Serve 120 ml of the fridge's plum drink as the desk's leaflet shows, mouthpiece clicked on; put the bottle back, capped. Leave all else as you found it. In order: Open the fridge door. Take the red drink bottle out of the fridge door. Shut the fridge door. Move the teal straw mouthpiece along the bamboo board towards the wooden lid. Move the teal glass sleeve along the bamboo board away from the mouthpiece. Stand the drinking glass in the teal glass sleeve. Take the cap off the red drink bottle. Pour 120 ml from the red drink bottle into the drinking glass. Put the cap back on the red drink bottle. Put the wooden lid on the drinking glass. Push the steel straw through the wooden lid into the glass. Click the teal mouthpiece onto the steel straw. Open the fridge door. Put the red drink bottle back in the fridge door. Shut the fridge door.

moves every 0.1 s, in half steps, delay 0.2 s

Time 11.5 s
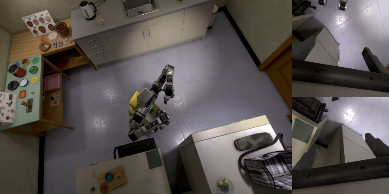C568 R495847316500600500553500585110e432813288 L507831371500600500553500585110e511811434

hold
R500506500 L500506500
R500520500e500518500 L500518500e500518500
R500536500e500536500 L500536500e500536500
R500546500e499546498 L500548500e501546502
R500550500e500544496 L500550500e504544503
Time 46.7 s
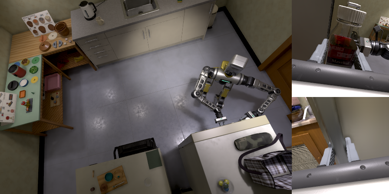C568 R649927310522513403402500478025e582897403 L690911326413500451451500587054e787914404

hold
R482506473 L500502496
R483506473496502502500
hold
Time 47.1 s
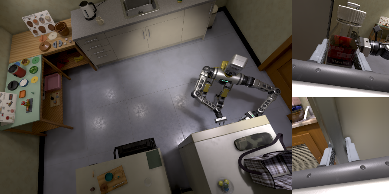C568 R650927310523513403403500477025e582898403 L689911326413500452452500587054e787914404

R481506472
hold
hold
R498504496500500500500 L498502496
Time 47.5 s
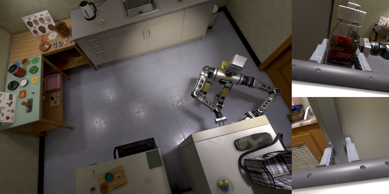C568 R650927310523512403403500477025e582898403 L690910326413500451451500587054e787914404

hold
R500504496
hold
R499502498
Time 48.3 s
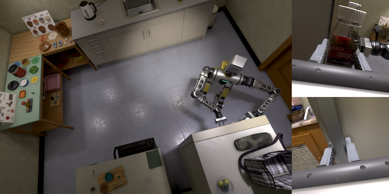C568 R650927310523512403403500477025e582898403 L689911325413500451451500587054e787914404

R500500500
hold
hold
hold
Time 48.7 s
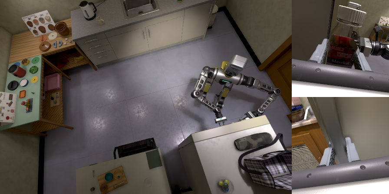C568 R650927310523512403403500477025e582898403 L689911325413500451451500587054e787914404

R500500500500500500536
hold
hold
hold
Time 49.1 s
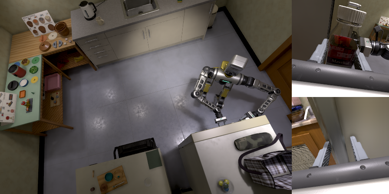C568 R649928310523512403403500477060e582898403 L689911325413500451451500587054e787914404

R496500500
R487502500498502501500
R477500512
R474494541500502500500
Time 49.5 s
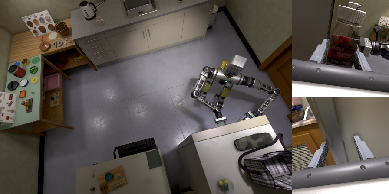C568 R648928309522512403403500477061e581898404 L689911325413500451451500587054e787914404

R467484562500504500500
R455476569502510499500
R437466565506516499500
R422458559508520498500
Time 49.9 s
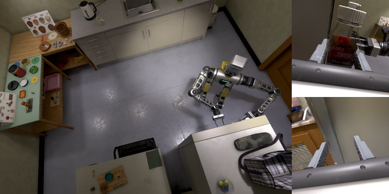C568 R641925321519512403402500481061e571896410 L689911325413500451451500587054e787914404

R413452554510524497500e446450553
R409450554510524497500e453448556
R409450554510524497500e455454562
R407452555510526497500e458458567
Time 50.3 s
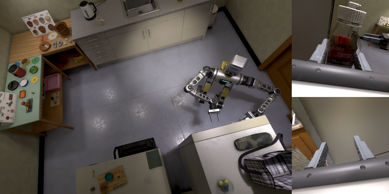C568 R625916332505518402400502495061e563889417 L689911325413500451451500587054e787914404

R407450555509526495500e463460571
R409448554509526495500
R407450555510526497500
R408452557510526497500
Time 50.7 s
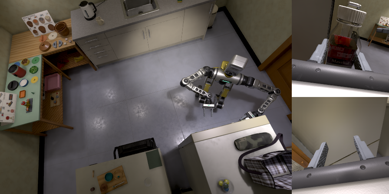C568 R603904345486525404401505516061e551877436 L689911325413500452452500587054e787914404

R408450557510524497500
R410450556512524496500
R410450556510526497500
R411450558510526497500
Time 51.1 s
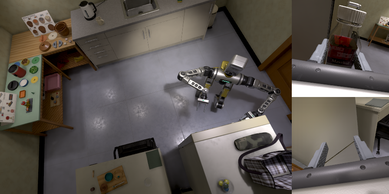C568 R583894357470533411406505534061e546874454 L689911325413500452452500587054e787914404

R411452558510526497500
R411452558510524497500
R410450556510524497500e501500554
R411450558510526497500
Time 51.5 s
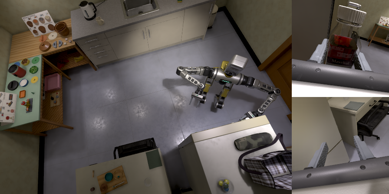C568 R564883369455540420414504551061e544875468 L689911325413500451451500587054e787914404

R413452559510526497500
R416456555510524497500
R426460548507520496500
R446470535505516497500
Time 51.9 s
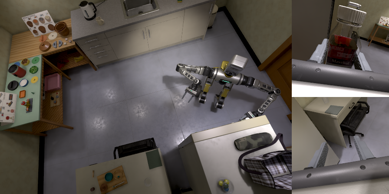C568 R545873381443547433425502566061e544875477 L689911325413500451451500587054e787914404

R467480524503510501500
R487492509
R496498502500502500500
hold
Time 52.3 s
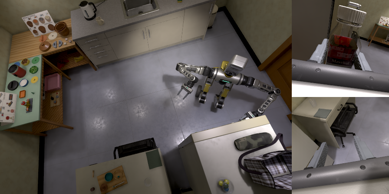C568 R537869387438549438430501571061e544876478 L689911325413500451451500587054e787914404

hold
B499500498
B492500490
B481500477
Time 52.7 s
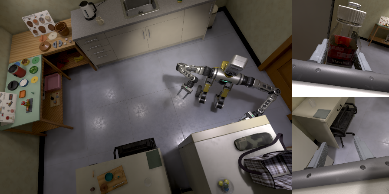C568 R537869387438549439430501572061e545876478 L689911325412500452452500588054e787914404

R501498506 L499496503 B470501463
R499498507 B461502451
L498498501 B453503441
B446503434
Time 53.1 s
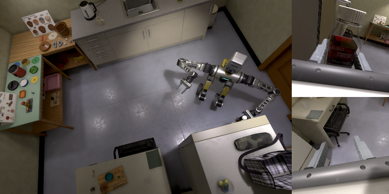C568 R534869412432549446438501578061e552876502 L680911335408500461461500592054e786914403

B442503429
R501500502 B441504426
B441505425
L500500500 B443504428
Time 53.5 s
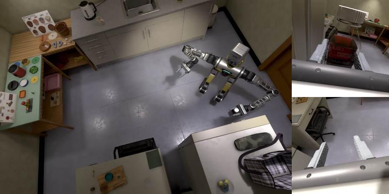C568 R538869464422549461456501590061e575876549 L664911358402500481481500598054e782914403

B447503434
B454503442
L502500499 B462502451
B471501463
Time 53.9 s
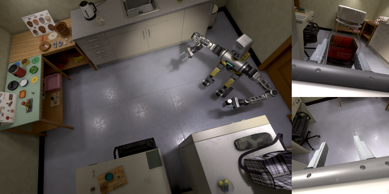C568 R551869507416549476473501596061e598876580 L655911380400500499499500600054e779914402

B481500476
R498500496 L501500497 B492500489
R497500495 L503500496 B502500496
L501500497 B510500495
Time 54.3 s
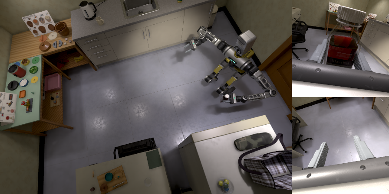C568 R561868530414549484482501598061e619876601 L652911393400500509509500600054e778914403

B517500489
B524500482
B530499477
L498498501 B536499473
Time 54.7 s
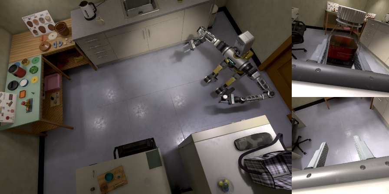C568 R557868530414549486485501599061e617876600 L646911391401500511511500599054e773914399

R499502503 B543499469
L498500501 B549498464
B554498460
B558498457
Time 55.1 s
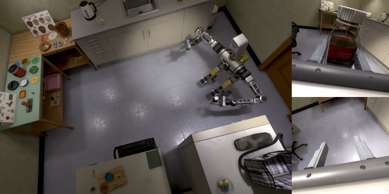C568 R545868534413549494493501600061e611876599 L621911388402500520520500598054e751914387

B562497455
R500500500 B566497452
L498498501 B568497450
B570497448
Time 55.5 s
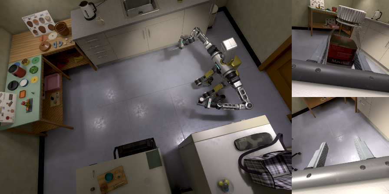C568 R527869543413549505506501600061e602876599 L583911389405500533533500595054e713914370

B572496447
B573496447
B572496447
B571497448
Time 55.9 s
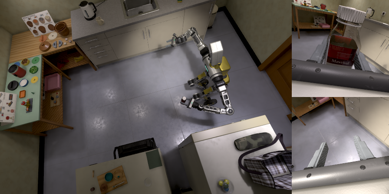C568 R505869559415549521524501597061e587876601 L532911397413500549549500587054e651914355

R501500502 B569497449
B567497451
B564497453
B561497455
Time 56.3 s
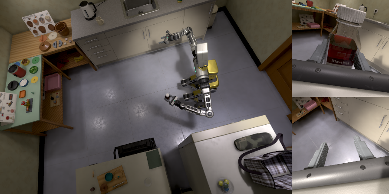C568 R488869576420549533539501592061e576876604 L491911411421500562562500579054e601914351

B557498458
B552499462
L502498499 B546499467
B540499471
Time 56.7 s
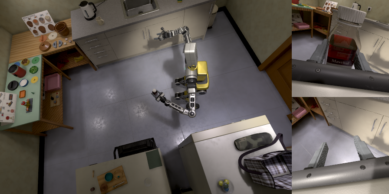C568 R478869590424549542549501587061e569876607 L461911426429500570570500571054e569914353

B534499475
L502498499 B528499479
B521500484
R499498498 L502498499 B514500490
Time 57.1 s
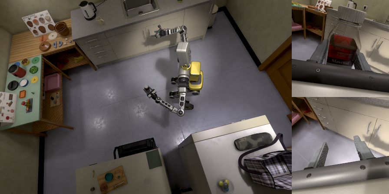C568 R471869601428549549556501583061e563876611 L441911439435500576576500565054e540914358

B507500496
B503500500
B504500503
B510500506
